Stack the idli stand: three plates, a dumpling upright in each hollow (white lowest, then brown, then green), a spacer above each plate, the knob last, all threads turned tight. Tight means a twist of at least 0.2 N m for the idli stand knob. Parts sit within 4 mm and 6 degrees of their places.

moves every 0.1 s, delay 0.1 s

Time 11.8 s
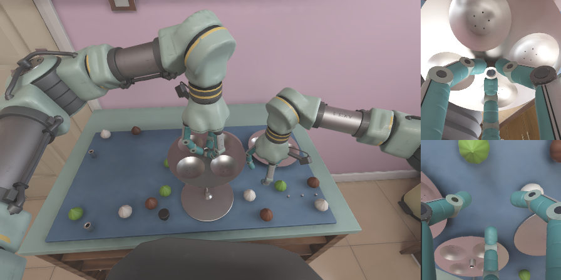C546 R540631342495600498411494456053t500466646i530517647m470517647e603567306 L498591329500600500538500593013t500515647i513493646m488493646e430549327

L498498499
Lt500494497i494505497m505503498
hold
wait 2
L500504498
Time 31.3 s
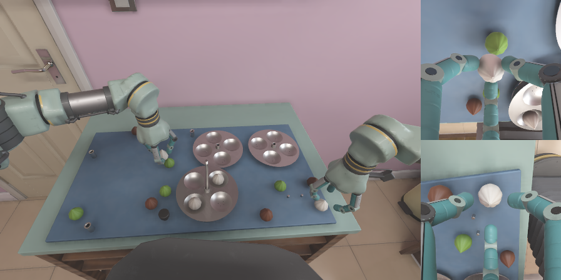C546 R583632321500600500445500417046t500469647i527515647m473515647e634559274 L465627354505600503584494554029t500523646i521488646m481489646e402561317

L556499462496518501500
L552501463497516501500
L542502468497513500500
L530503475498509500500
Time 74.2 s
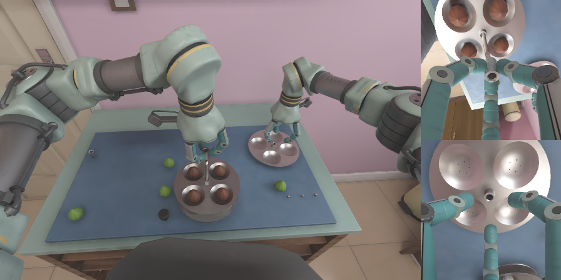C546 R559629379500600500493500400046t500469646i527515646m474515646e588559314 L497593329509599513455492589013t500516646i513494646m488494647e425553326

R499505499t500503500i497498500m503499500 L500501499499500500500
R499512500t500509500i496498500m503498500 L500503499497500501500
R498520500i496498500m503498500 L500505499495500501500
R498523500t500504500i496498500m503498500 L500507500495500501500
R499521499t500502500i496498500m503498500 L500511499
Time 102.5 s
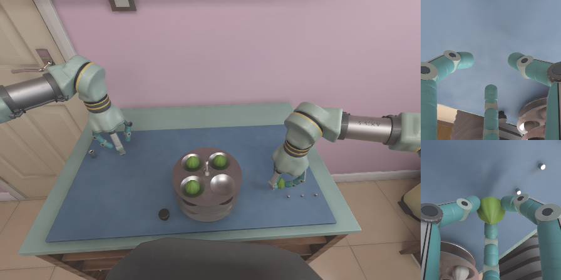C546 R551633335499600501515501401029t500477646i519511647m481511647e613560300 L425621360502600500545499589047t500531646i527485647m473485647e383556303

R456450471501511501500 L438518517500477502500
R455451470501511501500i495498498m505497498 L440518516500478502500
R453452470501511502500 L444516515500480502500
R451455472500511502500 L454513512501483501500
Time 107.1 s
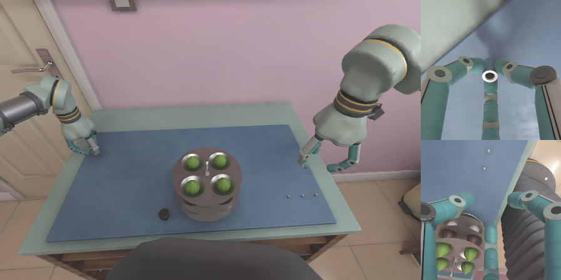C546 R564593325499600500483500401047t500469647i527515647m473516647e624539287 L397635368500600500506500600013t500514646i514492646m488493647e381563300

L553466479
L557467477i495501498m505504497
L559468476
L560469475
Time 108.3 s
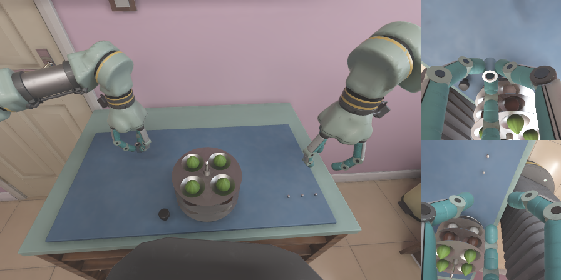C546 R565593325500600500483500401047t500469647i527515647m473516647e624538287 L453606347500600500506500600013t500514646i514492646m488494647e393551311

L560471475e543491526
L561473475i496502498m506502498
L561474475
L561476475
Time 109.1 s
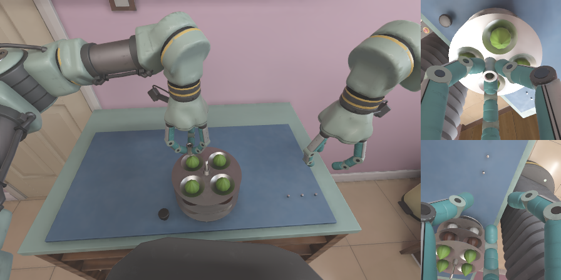C546 R565593325500600500483500401047t500469647i527515647m473516647e624538287 L490592332499600500506500600013t500514646i514492646m488493647e419545324

L521499490
hold
hold
L499499499
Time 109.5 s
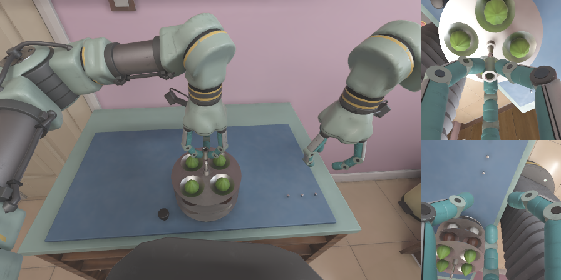C546 R565593325499600500483500401047t500469647i527515647m473516647e624538287 L497592329500600500506500600013t500514646i514492646m488493647e428545326

hold
hold
Lt500497499i495502498m505504497
hold
R498499499 L498499499
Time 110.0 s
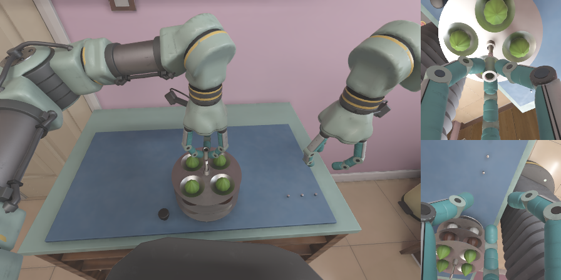C546 R565593325499600500483500401047t500469647i527515647m473516647e624538287 L498592329500600500506500600013t500514646i514492646m488493647e429545326

L497499499
hold
R498498499
hold
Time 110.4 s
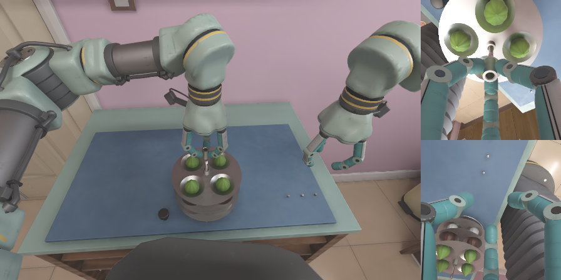C546 R565593325499600500483500401047t500469647i527515647m473516647e624538287 L497592329500600500506500600013t500514646i514492646m488494647e428545326

hold
L500503499500500498500
L500507499500500496500
L500512499
L500516499
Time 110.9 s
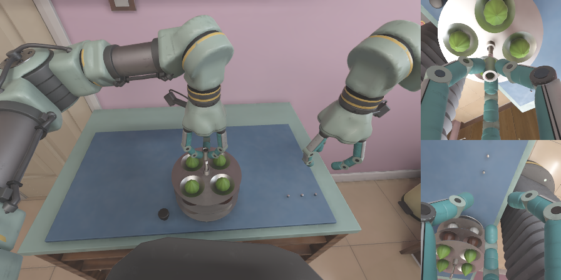C546 R565593325499600500483500401047t500469647i527515647m473516647e624538287 L497593330501600500506500600013t500514646i514492646m488494647e427546326

L499521499
L499526499
L499524499
L499519498t500498499i497501499m505502498
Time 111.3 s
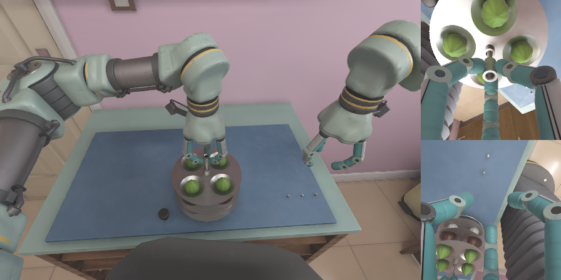C546 R565593325499600500483500401047t500469647i527515647m473516647e624538287 L498600330503600500506500600013t500514646i514492646m488494647e427551326

L499510499500500499500t500499499i499500499m502501499
L499503499t500501500i501500500m499500500
L499498499t500502500i502499500m498499500
L498494498t500503500i503498500m497498500
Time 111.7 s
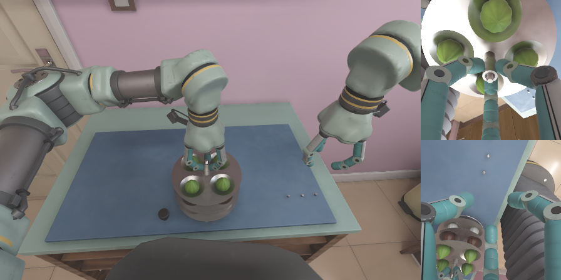C546 R565593325499600500483500401047t500469647i527515647m473516647e624538287 L498605330504600500506500600015t500515646i515492646m487493647e426555326

L495487497t500504500i504498500m496498500
L489480494t500512500i510494500m489493500
L476474487t500513500i510494500m487492499e481489495
L462473480
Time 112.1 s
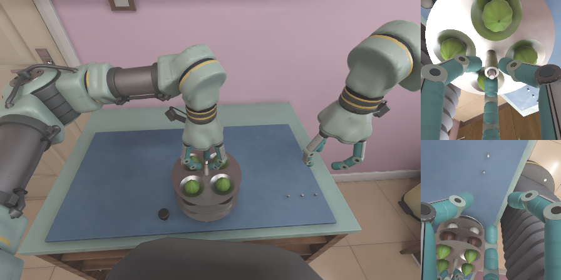C546 R565593325499600500483500401047t500469647i527515647m473516647e624538287 L496601329504600500506500600031t500524647i522488646m481489647e423552326

L449482473500498500500t500505500
L443496469500496499500i501499500m498499500
L445516469501493499500
L452533471502491498500
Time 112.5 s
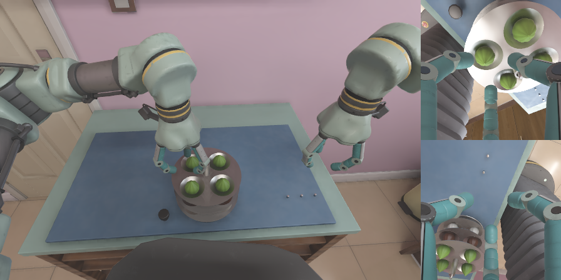C546 R565594325499600500483500401047t500469647i527515647m473516647e624539287 L481597321505600500504500600047t500531647i527485646m473484646e407554320

L462549476502489498500
L472558480502488498500
L481562486502488498500
L488561490503489498500
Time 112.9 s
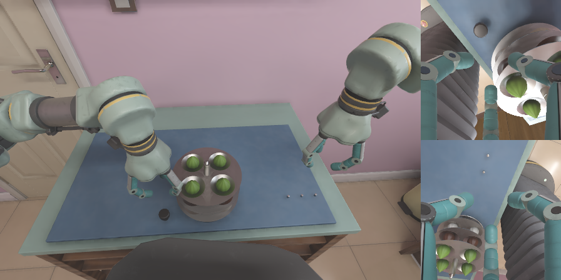C546 R565594325499600500483500401047t500469647i527515647m473516647e624539287 L469612314507600503492497600047t500531647i527484646m473484646e395567312

L493551493503490499500
L496539496502493499500
L498523497
hold
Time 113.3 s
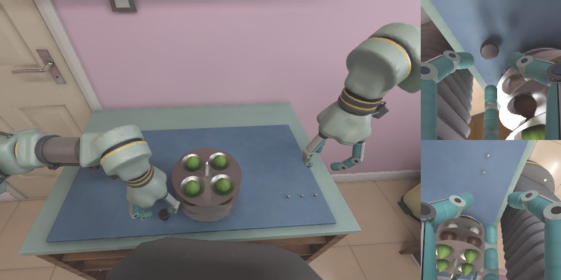C546 R565594325500600500483500401047t500469647i527515647m473516647e624539287 L466629312508599507481495598047t500531647i527484646m473484646e392577307

hold
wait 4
L501499500
hold
hold
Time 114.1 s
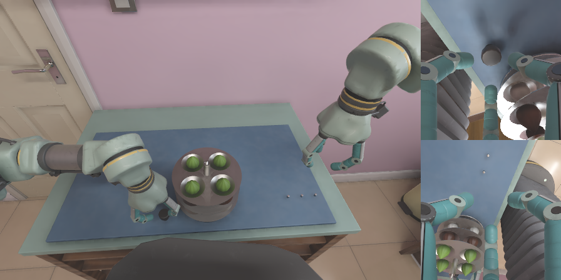C546 R565594325500600500483500401047t500469647i527515647m473516647e624539287 L466631312508599507481495598047t500531647i527484646m473484646e392578307

L500498499
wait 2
L500505500t500499500i498501500m501501500
L500512501t500495498i494503498m506503498
L500521501t500499500i499501500m501500500
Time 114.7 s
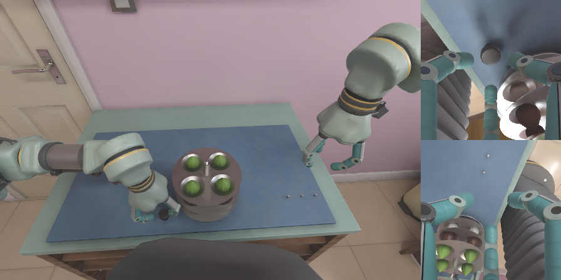C546 R565594325500600500483500401047t500469647i527515647m473516647e624539287 L466631312508599507481495598045t500531646i526485646m473485646e392578307

L500524500t500496499i496503499m504502499
L500521500t500500501i501500501m500500501
L500516499t500499500i498501500m502501500
L500509500t500499501i499500501m501501501
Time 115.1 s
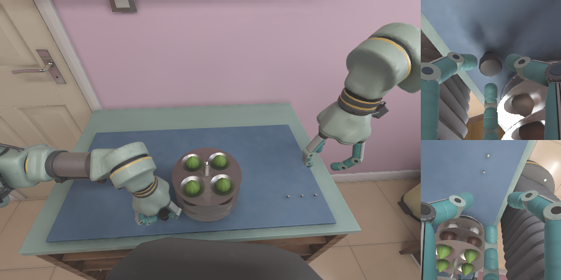C546 R565594325500600500483500401047t500469647i527515647m473516647e624539287 L467639312508599507481495598039t500528646i523487646m476486646e392583305

L500505499t500496501i497502501m503502501
Li497502500
Lt500495500i496502500m504502500
Lt500494500i495502500m505503500
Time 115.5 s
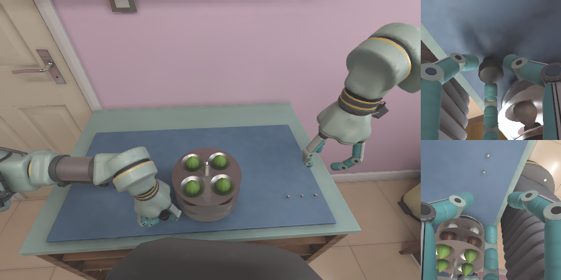C546 R565594325500600500483500401047t500469647i527515647m473516647e624539287 L467641313508599507481495598032t500524647i521488647m479488647e392584305

Lt500494500i496502500m505503500
Lt500499500i499500500m501501500
Lt500496498i495503497m505503497
Lt500494497i492505496m508505496
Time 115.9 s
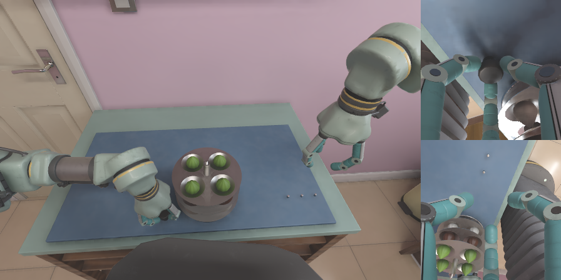C546 R565594325500600500483500401047t500469647i527515647m473516647e624539287 L467641313508599507481495598027t500521647i519489647m481489647e392584305

Lm508504496
Li493504497
L500498499500499500500
L500495499
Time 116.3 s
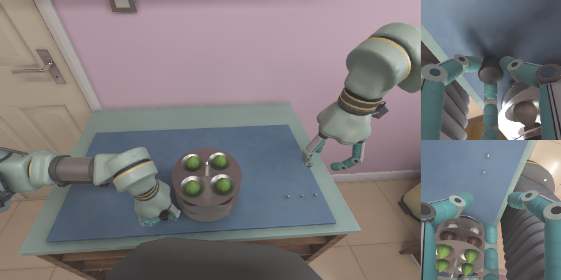C546 R565594325500600500483500401047t500469647i527515647m473516647e624539287 L467641313508599507481495598026t500520647i518490646m482489646e392584305

L500491499500497500500
L498481498501494500500
L496471497500489500500
L494459495500483500500
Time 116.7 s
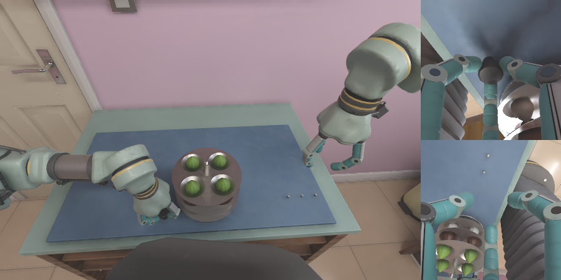C546 R565594325500600500483500401047t500469647i527515647m473516647e624539287 L466636312507599508475495597026t500520647i518490646m482489646e392581305

L492452494500479500500
L490449493500476500500
L489448493500475500500
L489449492500475500500
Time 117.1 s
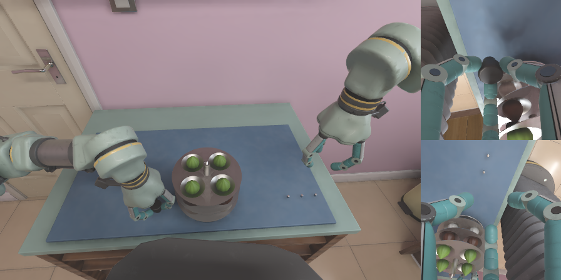C546 R565594325500600500483500401047t500469647i527515647m473516647e624539287 L463621311506599509452495587026t500520647i518490646m482489646e391574307

L490450493500475500500
L492453494500475500500
L495457496500475500500
L500461498500475500500
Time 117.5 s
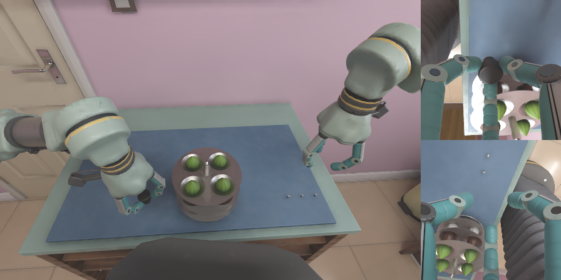C546 R565594325500600500483500401047t500469647i527515647m473516647e624539287 L460605309503599511429495570026t500520647i518490646m482489646e392565310

L505464501500475500500e515472513
L510468504499475500500e518473514
L514472506499475500500e520472515
L520477509500474500500e524476516
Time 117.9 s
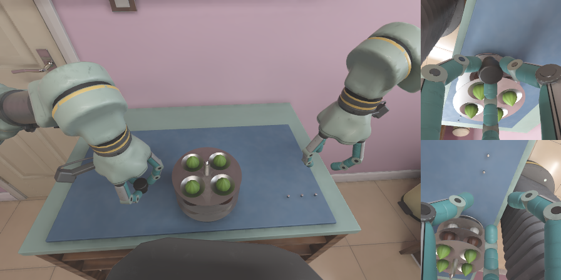C546 R565594325500600500483500401047t500469647i527515647m473516647e624539287 L463595310500599510412495548026t500520647i518490646m482489646e397557314

L524482512500474500500
L530485515500475500500e533481517
L533489518500475500500e537486517
L538494520500475500500m506505497e540489517
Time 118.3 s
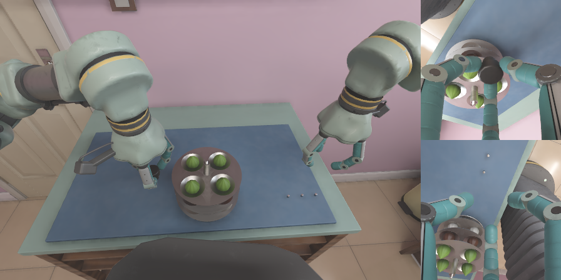C546 R565593325500600500483500401047t500469647i527515647m473516647e624538287 L471589315497599510402495521026t500520647i518490646m482489646e407550320

L541496522501475500500e543495517
L543499523501475500500
L543501523501475500500
L541502522500475500500
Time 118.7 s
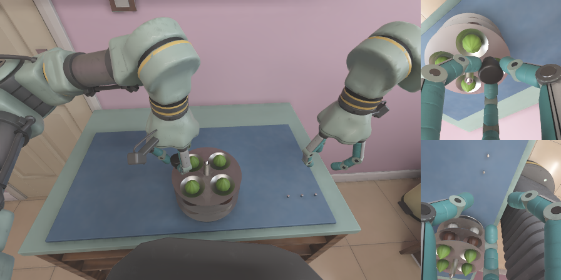C546 R565593325500600500483500401047t500469647i527515647m473516647e624538287 L485589323494599509400494493026t500520647i518490646m482490646e422549325

L538504520500476499500
L531505516501481499500
L522507511501485499500
L511505506
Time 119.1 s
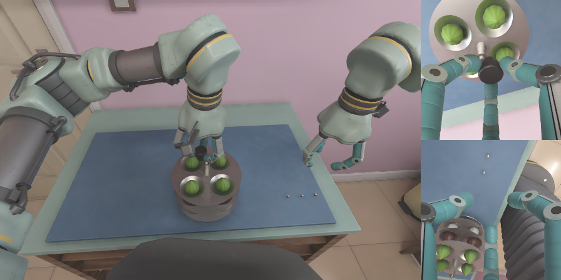C546 R565593325499600500483500401047t500469647i527515647m473516647e624538287 L496591329492599507405494469026t500520647i518489646m482490646e433550327

L504503502
hold
hold
hold
L499501499499500500500t500493497i491505496m508504496
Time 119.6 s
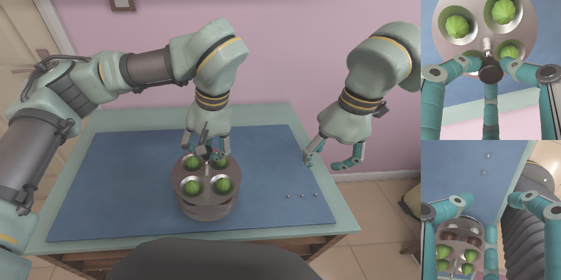C546 R565593325499600500483500401047t500469647i527515647m473516647e624538287 L497592329492599507406495466026t500520647i518489646m482490646e434551328

L499504499498500499500t500492496i489506495m510505495
L498507499t500491496m511506495
L498509499
L498509499
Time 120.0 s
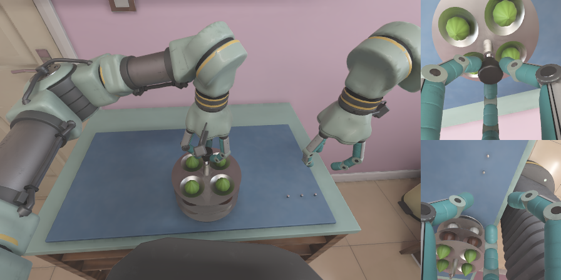C546 R565593325499600500483500401047t500469647i527515647m473516647e624538287 L497594329493600505406495466025t500520646i518489646m482489646e434553328

L499509498
hold
hold
hold
